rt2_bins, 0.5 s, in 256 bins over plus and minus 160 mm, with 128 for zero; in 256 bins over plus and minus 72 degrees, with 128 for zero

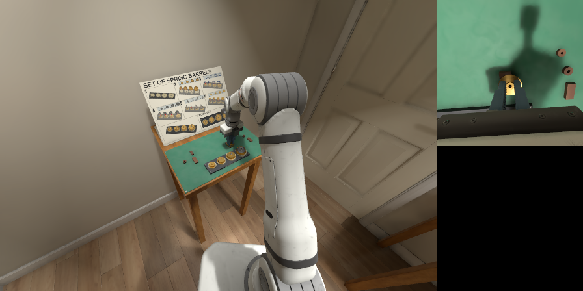R 627 131 22, 1 0 -100, 58 -81 0, 13. Base. Camera 6 155 595, 72 5 -70, 6 -100 0

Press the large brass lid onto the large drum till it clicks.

0 109 112 158 128 128 128 234 128 128 128
